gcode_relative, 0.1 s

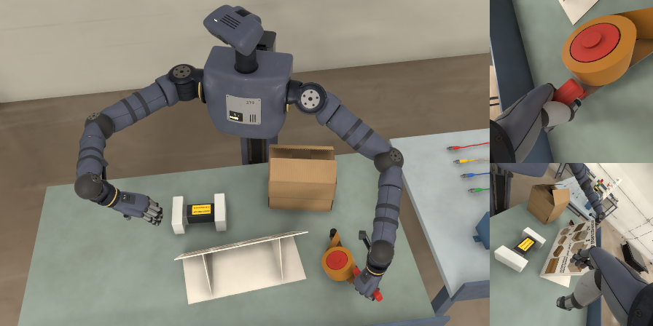R 553 -226 1097, 0 1 -100, -28 96 2, 78, tips 15 1 124, 21 93 125, 4 93 125, -12 94 122, -27 95 107. L 518 522 812, -12 48 -87, -55 70 46, 0, tips 40 -72 100, 19 -34 76, 5 -32 74, -9 -28 71, -19 -30 77. Base. Camera 1180 294 2273, -59 -17 -79, -22 97 -4

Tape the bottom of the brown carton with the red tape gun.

T1 G91 G1 X0.0 Y0.0 Z0.0 A0.0 B0.0 C0.0 S78.1
T2 G91 G1 X0.1 Y-2.5 Z24.1 A-0.1 B-0.1 C-0.4 S0.0
